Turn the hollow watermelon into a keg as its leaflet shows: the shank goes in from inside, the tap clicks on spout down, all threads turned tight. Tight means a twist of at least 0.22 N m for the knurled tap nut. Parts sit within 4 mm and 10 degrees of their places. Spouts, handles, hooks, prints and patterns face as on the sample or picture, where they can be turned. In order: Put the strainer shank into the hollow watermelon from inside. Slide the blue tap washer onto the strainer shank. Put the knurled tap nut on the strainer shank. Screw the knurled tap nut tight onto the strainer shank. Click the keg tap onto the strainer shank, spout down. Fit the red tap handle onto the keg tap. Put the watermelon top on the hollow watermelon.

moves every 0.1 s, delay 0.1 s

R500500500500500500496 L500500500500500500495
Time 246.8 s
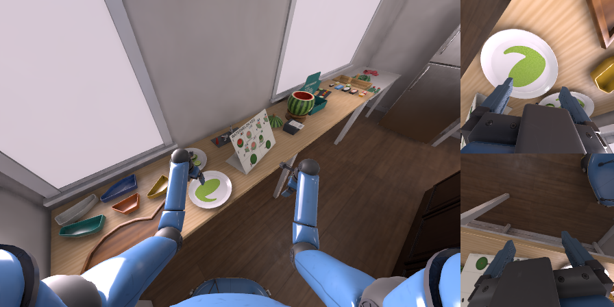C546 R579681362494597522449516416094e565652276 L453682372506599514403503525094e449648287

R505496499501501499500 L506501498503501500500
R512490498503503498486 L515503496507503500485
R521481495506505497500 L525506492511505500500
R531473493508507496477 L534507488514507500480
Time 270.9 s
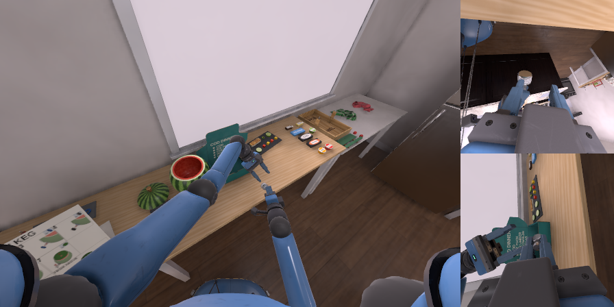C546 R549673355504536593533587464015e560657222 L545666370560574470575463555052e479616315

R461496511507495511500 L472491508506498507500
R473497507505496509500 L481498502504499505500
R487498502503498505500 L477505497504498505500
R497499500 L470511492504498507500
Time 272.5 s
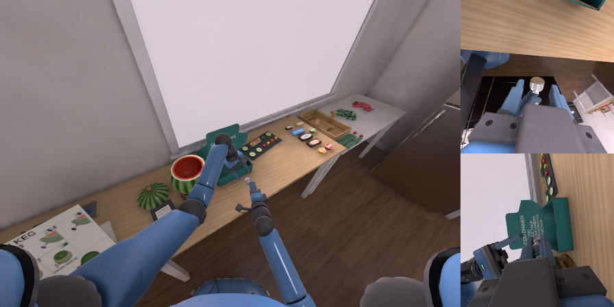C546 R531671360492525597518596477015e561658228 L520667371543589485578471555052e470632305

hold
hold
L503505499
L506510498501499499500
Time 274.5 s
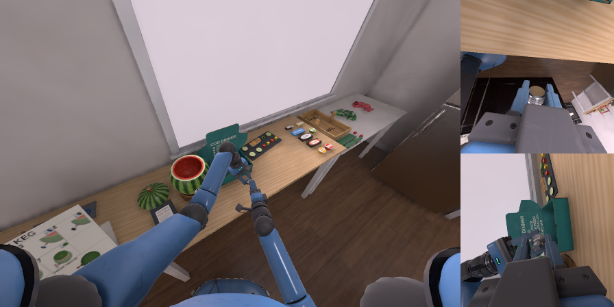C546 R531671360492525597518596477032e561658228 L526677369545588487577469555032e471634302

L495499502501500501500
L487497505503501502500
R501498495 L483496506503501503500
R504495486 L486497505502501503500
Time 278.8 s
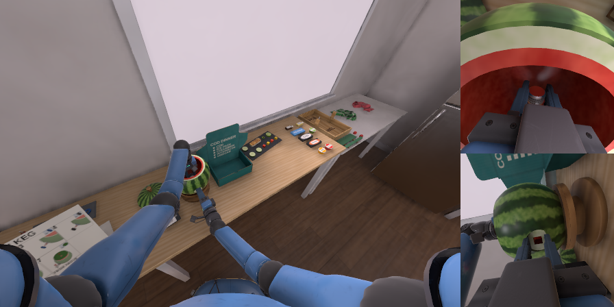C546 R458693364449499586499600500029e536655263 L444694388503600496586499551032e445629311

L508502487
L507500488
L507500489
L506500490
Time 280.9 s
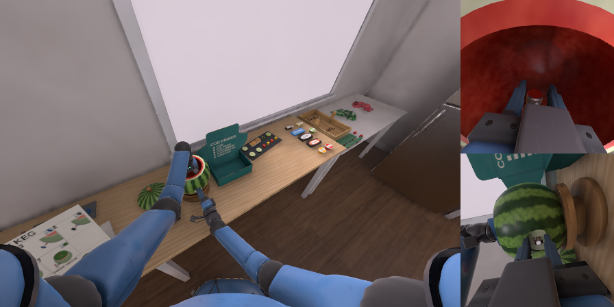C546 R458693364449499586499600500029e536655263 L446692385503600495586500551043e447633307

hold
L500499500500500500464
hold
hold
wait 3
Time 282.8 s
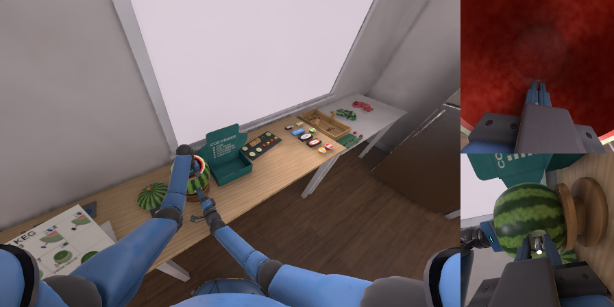C546 R458693365449499586499600501029e536654264 L449692379503600496586500551005e448639301

R495500509 L505502491499500499500
R494500510 L507503488
R493499511 L509503486
R493499512 L509503485
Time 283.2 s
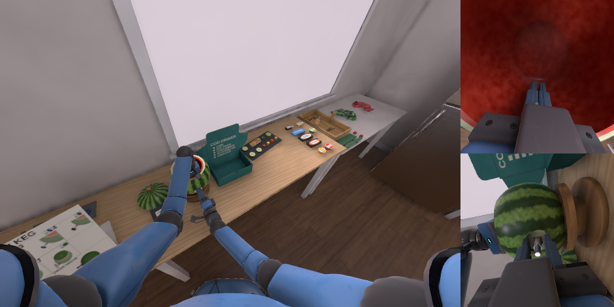C546 R458693364449497586498600502030e536654264 L450691377502600499586499552005e449641298

hold
hold
R496499507 L505503492
R499499501 L501502499
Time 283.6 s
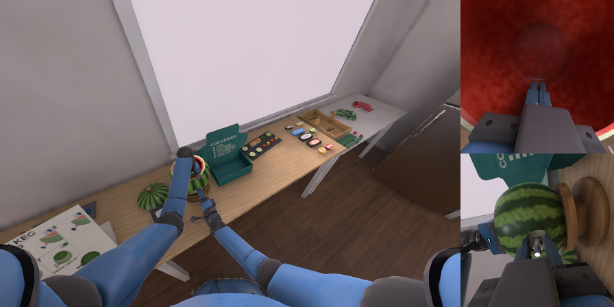C546 R458693364449496586498600503030e536654264 L450691377501600501586499552005e449642297

R504500493 L496498507
R510500484 L491491516499500500500
R516501475 L489476520505500503500
R517499471 L489463519510500506500
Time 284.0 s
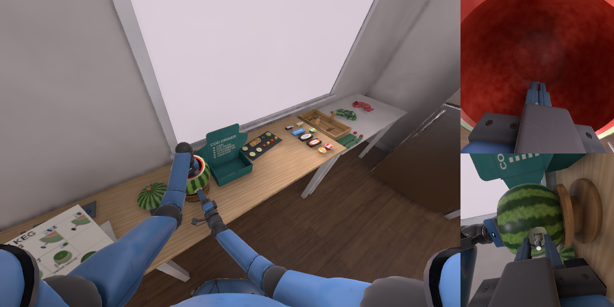C546 R461692360449499586499600500029e540656259 L448689382502600498586500551005e448637303

R513496478501500500500 L491454515514500509500
R507490488502500501500 L491453509515501510500
R504477493504500504500 L482460502514503510500
R503463495506500507500 L471470494513505509504
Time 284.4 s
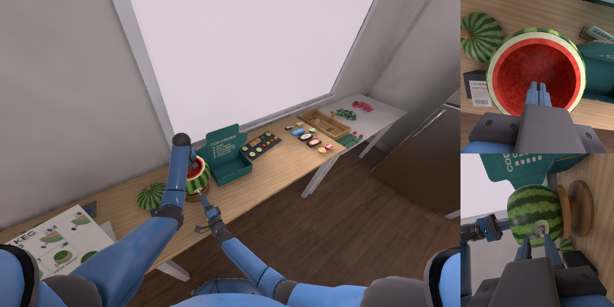C546 R465689352449497586498600502029e547659251 L443669388489598519587500550005e449638302

R500453499508500508500 L461483485510508509500
R498447502508500508500 L454493477507510510506
R497445504508500508500 L451497473505510510500
R497448504508500508500 L453497472504509511503
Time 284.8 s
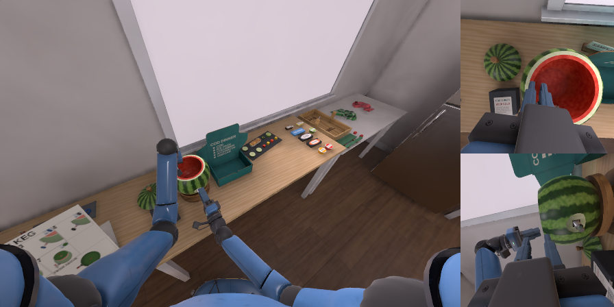C546 R466668352450481584486598513029e551659248 L425662380479591535592507539011e445645291

R498461503507500506500 L454496471503508511500
R500474501504500504500 L454495470501507512503
R501482500503500503500 L455495470500506512500
R500486499503500503500 L455495469499505512500
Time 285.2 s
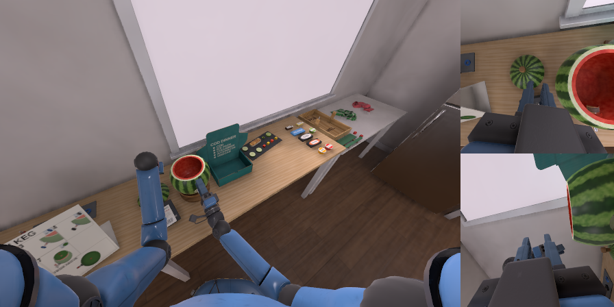C546 R465652353452471582478595521029e550659249 L404660367468586541594521528017e440652279

R500492500 L455494468498504512500
R500497500 L455494467497504512505
L456494467496504512500
L457494467494503512500
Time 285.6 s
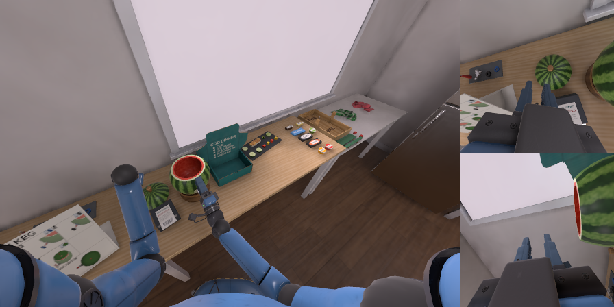C546 R465649353452468582476594523029e550659249 L384658353457580541590539520022e438655269

L457494467493502512500
L457494466493502511505
L457493465492502511500
L457493464491502511503
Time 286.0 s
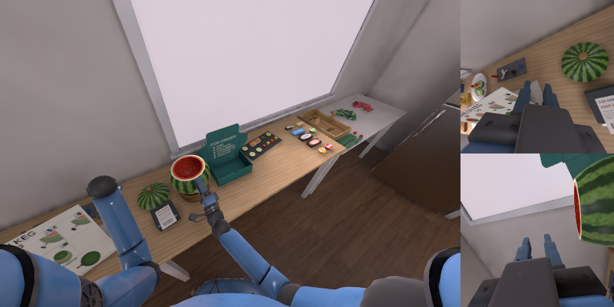C546 R465649353452468582476594523029e550659249 L365655338445575535582555511027e435656263

L457494464490502510500
L458494464489501510500
L459493464488501509500
L460492463488501508505
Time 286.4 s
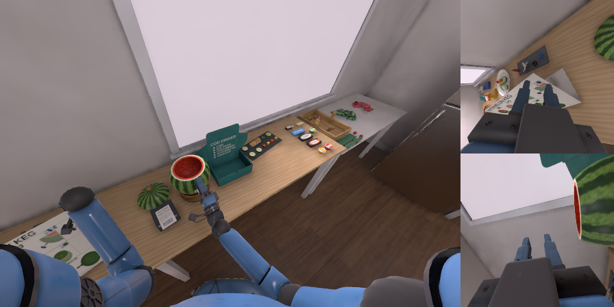C546 R465649353452468582476594523029e550659249 L346652322434571525573568499030e432656261

L459492463487501508500
L459493462486502508500
L460493462485502507500
L461492462485502506505
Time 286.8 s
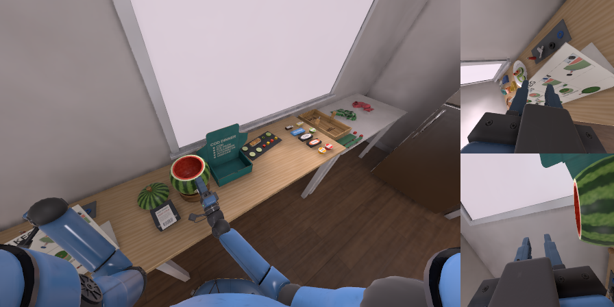C546 R465649353452468582476594523029e550659249 L327649305427567513564574482035e426655260

L461492462485502505500
L461492461484502504503
L462492461483503503500
L462492462483503502500
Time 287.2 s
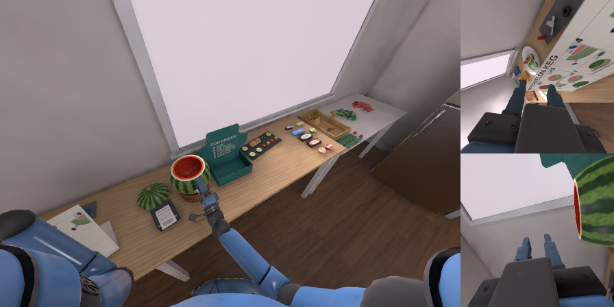C546 R465649353452468582476594523029e550659249 L310646288422563500558572462043e417652259

L462492462482503501500
L464492462482504500505
L465492462482504499500
L466492463483504498503
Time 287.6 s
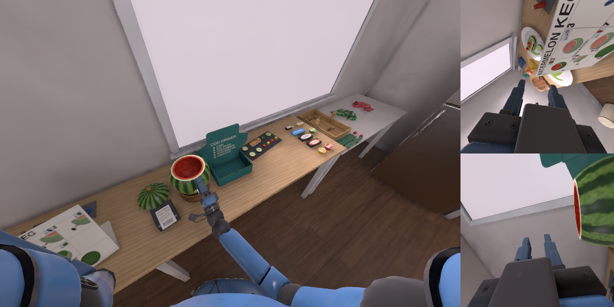C546 R465649353452468582476594523029e550659249 L295643273422561489555560443048e406648257

L468492465483505497500
L470492467483505496500
L476494472486504496500
L483495480490503498500
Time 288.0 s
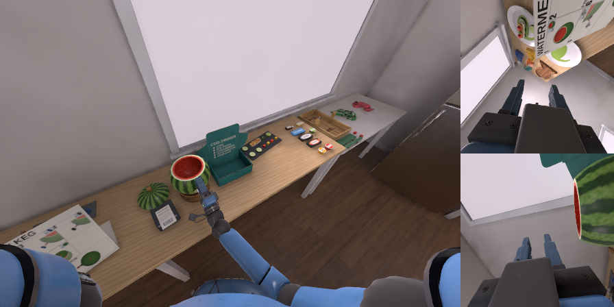C546 R465649353452468582476594523029e550659249 L280640257423561478553540425051e395641255

L492497490495501499500
hold
L501499501500500500500
L501500501
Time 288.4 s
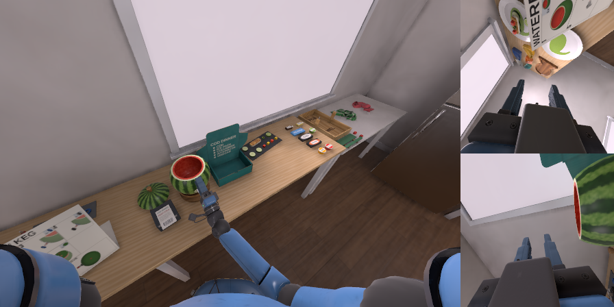C546 R465649353452468582476594523029e550659249 L275638251424560474552531421051e391638254

hold
B505500494
B514500485
B523500477
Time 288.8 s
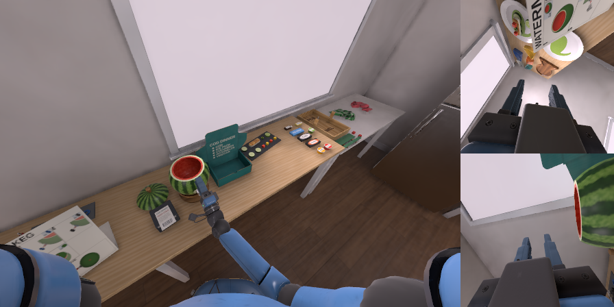C546 R465649353452468582476594524029e550659250 L275639252424560475552532421051e391638254

B529501472
B530501471
B527500474
B519500480
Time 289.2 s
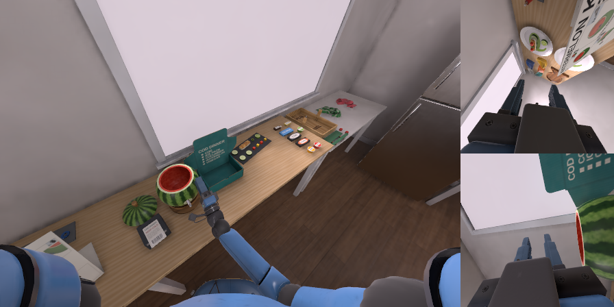C546 R465649353452468582476594523029e550659248 L275638251424560475552532420051e391638253

B509500490
B503501496
B506503495
B515507490
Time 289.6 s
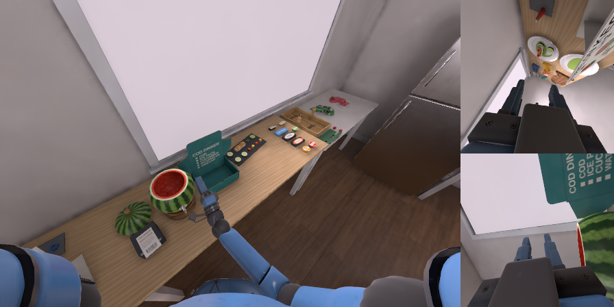C546 R465649352452468582476594523029e549659248 L275638251424560474552531420051e390638252

B524511486
B531513482
L498502510 B535514480
B535514479
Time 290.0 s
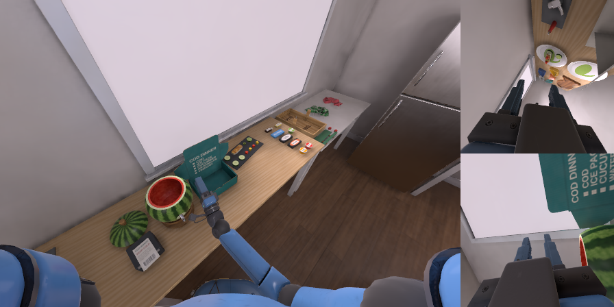C546 R465649353452468582476594523029e550659248 L275639251424560475552532420051e391638251

B532513480
R502497494 B528512482
B522510486
B516507490
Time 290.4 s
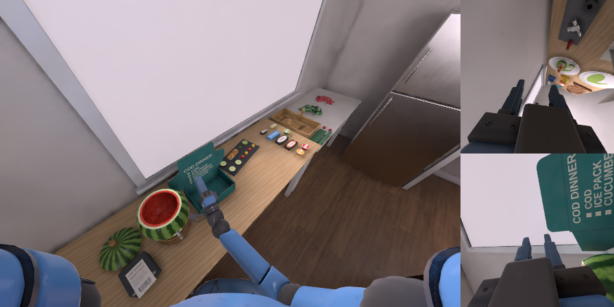C546 R465650352452468582476594523029e550659248 L275639251424560474552531420051e391638253

B508503494
hold
hold
hold
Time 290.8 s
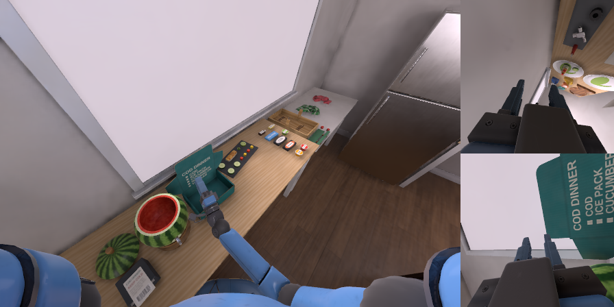C546 R465650352452468582476594523029e550659248 L275639251424560474552531420051e391638252

hold
hold
hold
B500500500
